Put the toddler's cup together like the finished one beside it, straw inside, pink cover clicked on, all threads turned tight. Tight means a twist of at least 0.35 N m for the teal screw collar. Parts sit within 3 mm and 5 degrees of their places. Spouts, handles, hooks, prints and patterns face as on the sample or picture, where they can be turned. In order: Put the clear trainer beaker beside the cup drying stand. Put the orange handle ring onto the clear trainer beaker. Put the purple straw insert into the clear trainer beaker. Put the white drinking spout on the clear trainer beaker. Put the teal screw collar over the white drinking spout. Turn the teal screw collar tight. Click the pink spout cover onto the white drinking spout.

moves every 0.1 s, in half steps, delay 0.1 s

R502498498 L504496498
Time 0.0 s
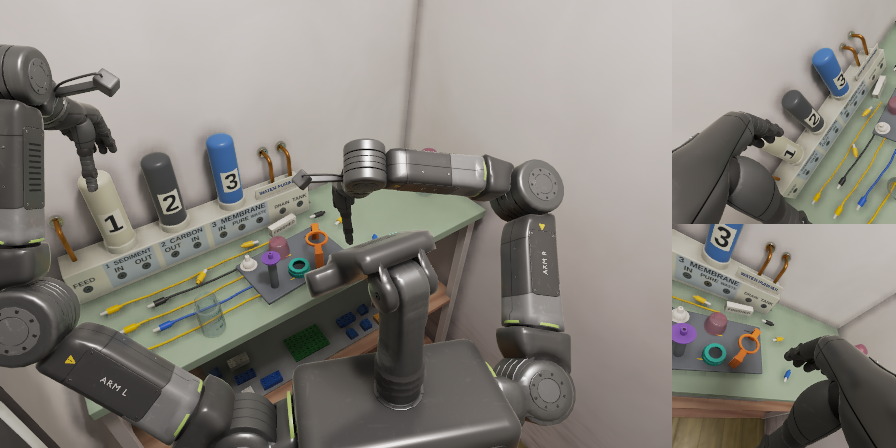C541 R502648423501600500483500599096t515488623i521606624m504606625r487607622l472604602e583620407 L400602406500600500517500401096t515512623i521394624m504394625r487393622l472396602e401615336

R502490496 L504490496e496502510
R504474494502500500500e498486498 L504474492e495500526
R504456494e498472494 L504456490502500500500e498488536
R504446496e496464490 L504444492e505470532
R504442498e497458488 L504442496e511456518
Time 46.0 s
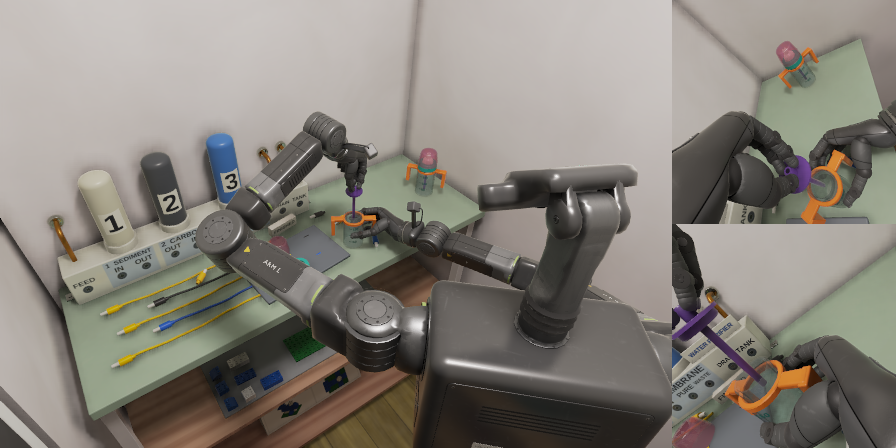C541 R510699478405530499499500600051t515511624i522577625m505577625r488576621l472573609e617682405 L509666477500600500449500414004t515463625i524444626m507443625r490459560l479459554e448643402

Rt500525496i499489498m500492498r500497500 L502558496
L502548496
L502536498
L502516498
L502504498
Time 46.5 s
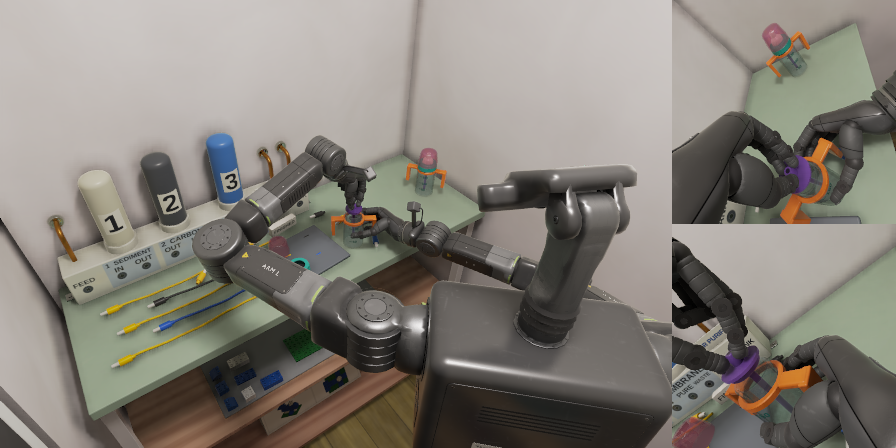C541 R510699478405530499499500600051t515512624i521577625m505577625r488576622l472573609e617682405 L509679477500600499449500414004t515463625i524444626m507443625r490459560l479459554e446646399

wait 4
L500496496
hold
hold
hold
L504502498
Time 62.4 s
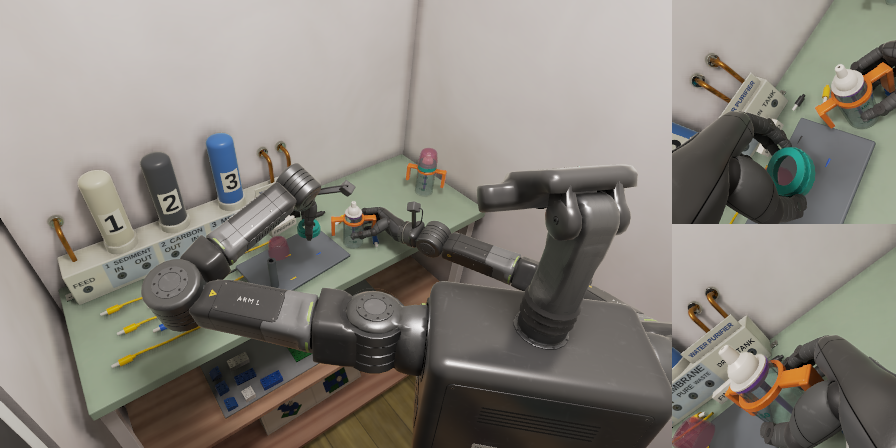C541 R510699477405530499499500600051t515512624i521577625m504578625r488576622l472573609e617682405 L482678456500600499512499401051t515485624i524420625m506419625r490458556l478459551e434644374

L587454566500464502500e568490635
Re496498502 L581456560502468502500e575482617
L573462555500470500500
L558474543500476500500
L543494530500482500500
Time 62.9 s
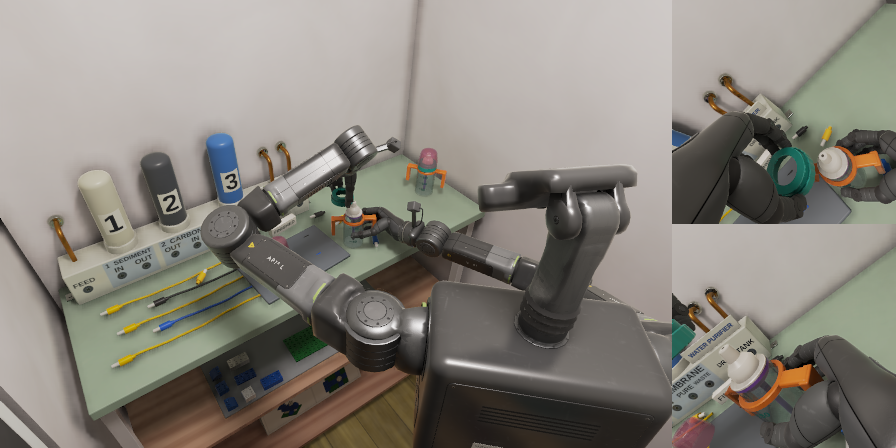C541 R510699478405530499499500600051t515512624i521577625m504578625r488576622l472573609e617682405 L503667472500600499541499409051t515485624i524420625m506419625r490457556l478458551e451641406

L525518517
L510534506502496502500
L502528500
hold
hold
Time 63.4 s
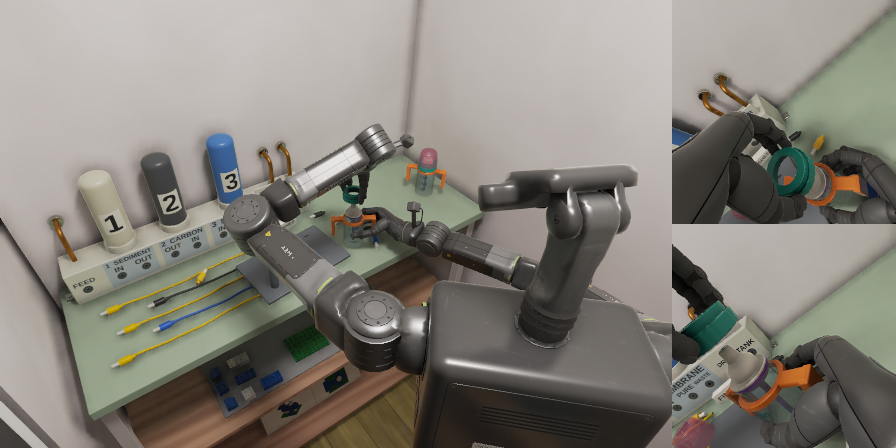C541 R510699478405530499499500600051t515512624i521577625m504578625r488576622l472573609e617682405 L509671477499600500549500413051t515485624i524420625m506419625r490457556l478458551e458643413

hold
hold
hold
L502496496
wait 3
L502516496502500498500
L502536496
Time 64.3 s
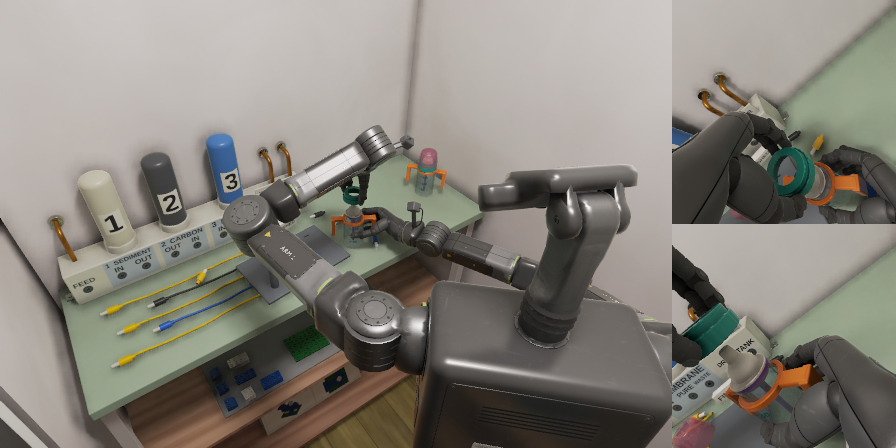C541 R510699478405530499499500600051t515512624i521577625m504578625r488576622l472573609e617682405 L509671477500600500549500413051t515485624i524420625m506419625r490457556l478458551e458643413

L500552496502500500500
L502552496
L502544496
L502532498
L502516498e496500496
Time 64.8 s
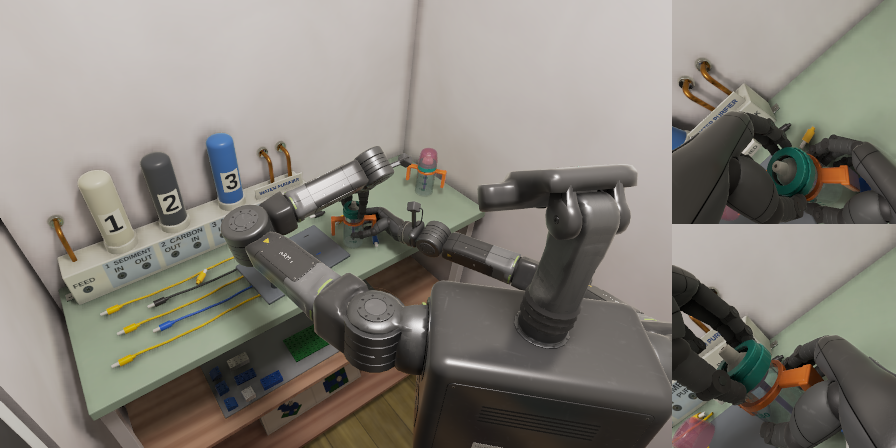C541 R510699478405530499499500600051t515512624i521577625m504578625r488576622l472573609e617682405 L509684477500600501549501413051t515485624i524420625m506419625r490457556l478458551e456647411

L502504498
hold
hold
L502496498500524500500t500486498i499507499m500508499
L502496498500552500500t500488499i499506500m500507499
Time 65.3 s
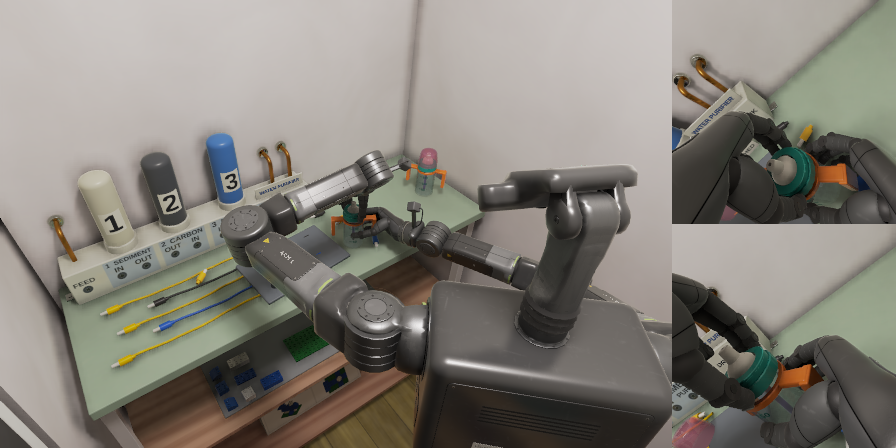C541 R510699478405530499499500600051t515512624i521577625m504578625r488576622l472573609e617682405 L509685477500600501548501412051t515485624i524419625m506419625r490457556l478458551e456647411

L500496496500580498500t499490499i499505500m500506499
L500498496500598498500t499491499
L500498498502602498500m500506499
L500496498502600498500
L500496498500596498500t500491499
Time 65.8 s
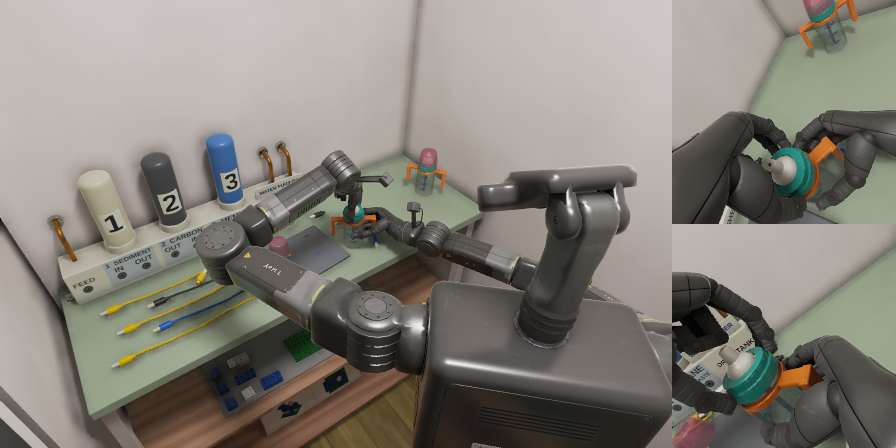C541 R510699478405530499499500600051t515512624i521577625m504578625r488576622l472573609e617682405 L509686477501600500475500403052t515486624i524419626m506419625r490457556l478458551e446648400

L500496498500594498500e500500500
L502498498500594498500
L502498498500598500500
L502498500500602500500
L502498500500608498500
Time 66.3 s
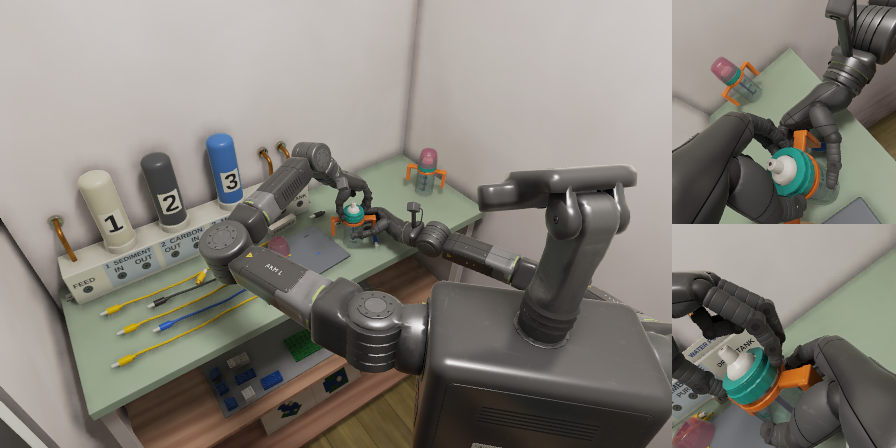C541 R510699478405530499499500600051t515512624i521577625m504577625r488576622l472573609e617682405 L509686477501600498411500454052t515486624i523419626m506419625r490457556l478458551e447649401

L502498498500610498500e569502571
L502498498500612500500
Rt500524496i500489498r499496499 L502496498502608500500
L504496498500586500500
L502496496500564500500
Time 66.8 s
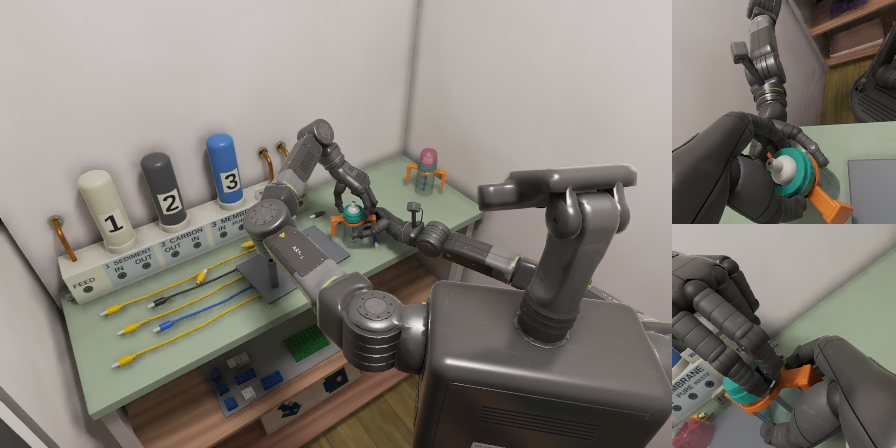C541 R510699478405530499499500600051t515512624i521577625m504577625r488576622l472573609e617682405 L509686477501600498410502544052t515486624i523419626m506419625r489457556l478458551e465650419

L500496496500552502500e551484530
L502498496500552500500e547468526
L504498498500552500500e547446522
L502498498500550500500e549436520
L500496498500542502500e547442514
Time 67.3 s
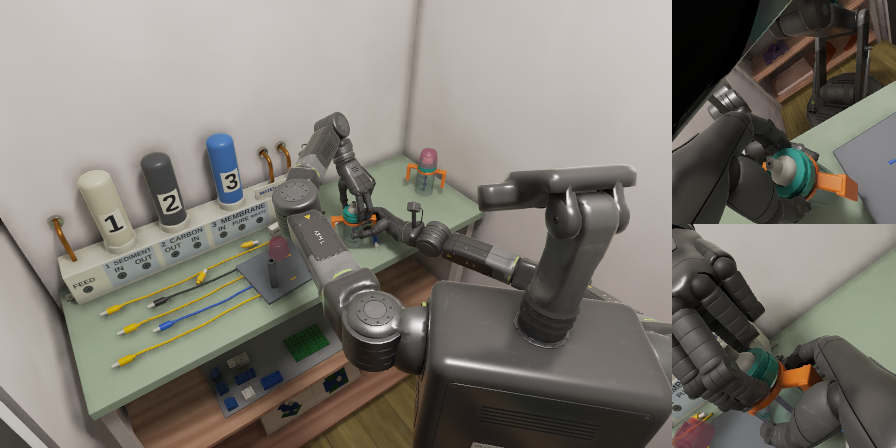C541 R510699478405530499499500600051t515512624i521577625m504577625r487576621l472573609e617682405 L509686477500600497441502581052t515487624i523420626m506420625r489457556l478458551e479643427

L500496498500524502500
L500498496500508500500
Li500503499m500504499
hold
Lt500491500i500503500
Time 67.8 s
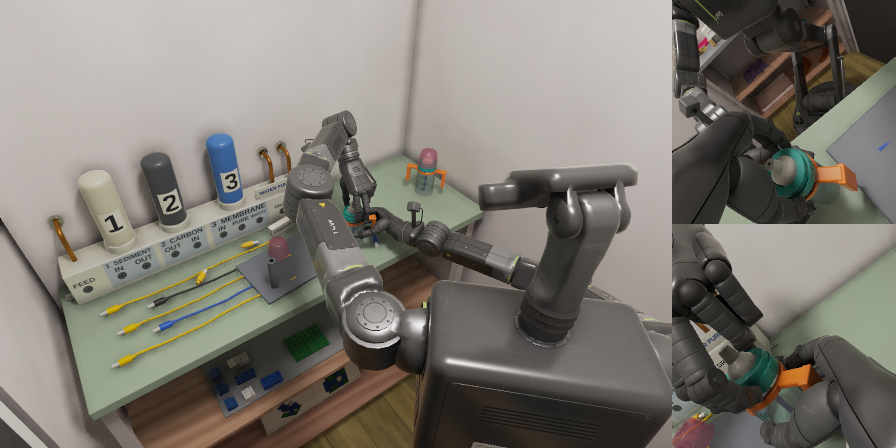C541 R510699478405530499499500600051t515512624i521577625m504577625r487576621l472573609e617682404 L509686477500600497454502589052t515487624i523420625m506420625r489457556l478458551e484636429

L502496498t500496500i500502500m500502500
L502494498t500501500i500500501m500501500
Lt500501500i500499500m500499500
L502494496t500502500i500498500m500498500e504492500
L502492496500484500500t500502500i500498500m500498500
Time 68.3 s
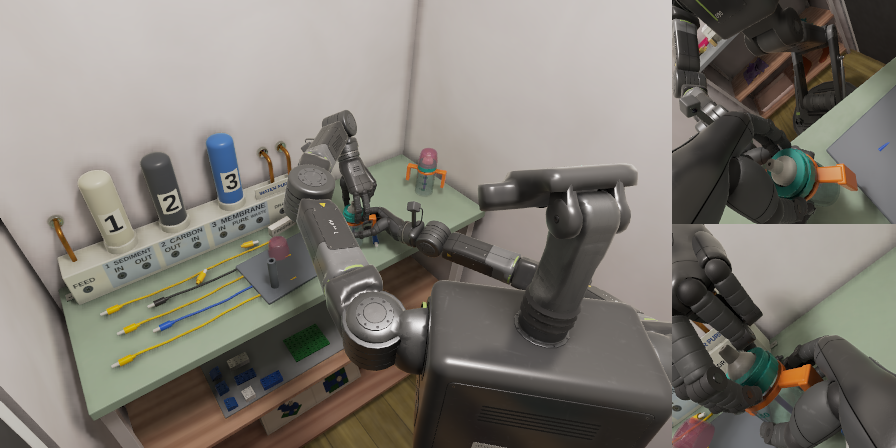C541 R510699478405530499499500600051t515512624i521577625m504577625r487576621l472573609e617682404 L509686477500600497453502588055t514488624i524418626m506418625r489457556l478458551e485636429

L502492496500458500500t500504500i500496500m500496500
L500494498500428500500t500505500i500495500m500496500r500502504l501502503
L498494498498402500500l501503505e410494452
L500494498498388500500i500498500r500502507l500501503
L502496496498384500500t501500500r500500504l500501505
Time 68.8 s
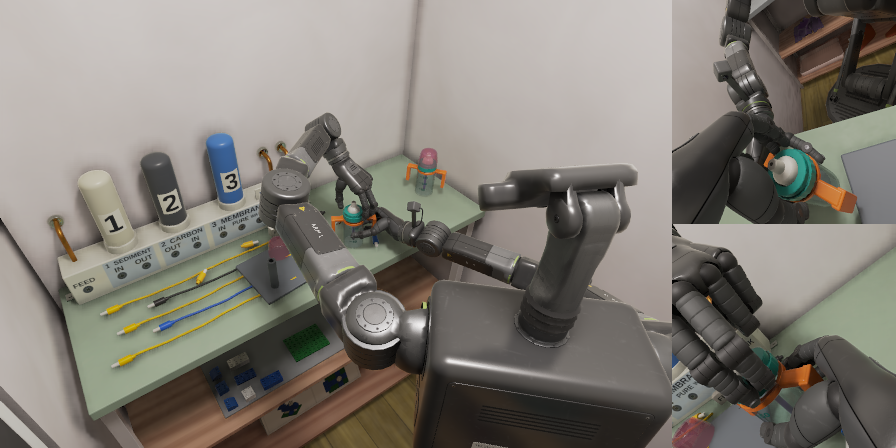C541 R510699478405530499499500600051t515512624i521577625m504577625r487576621l472573609e617682405 L509685477500600496414502551065t514494624i524413626m506414625r490459559l478460554e473634423

Re500498502 L502496496500384500500r500500502e402492418
L502494496500384500500r500500502l501501504
L502496496500392500500r500500502l501500502
L504496498500402500500e455476438
L504496498500408500500r500500502
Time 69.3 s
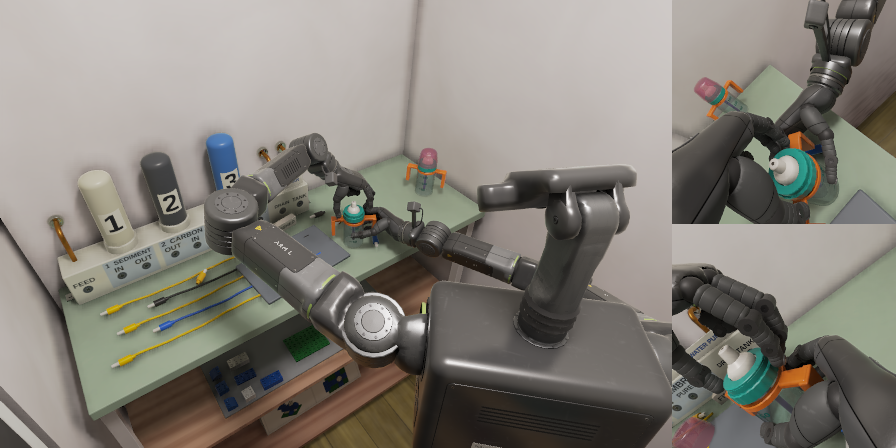C541 R510699478405530499499500600051t515512624i521577625m504577625r487576621l472573609e618682405 L509685477502600497410501456066t515493624i524413626m506413625r490459564l479461559e451632404

L504496498500416500500
L502498498498422500500
L502496498498422502500r500501501e496496492
L502496498498420502500e500514506
L502498498500414502500e507522518
